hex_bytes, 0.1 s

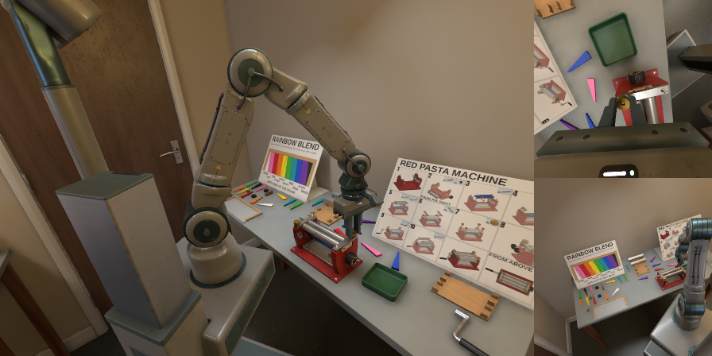R 206 464 623, 0 100 0, -90 0 -44, 22. Base. Camera 1371, -5 38 92, 99 13 0

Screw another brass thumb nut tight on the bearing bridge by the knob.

8007FF8007F680BABFFFF800800800
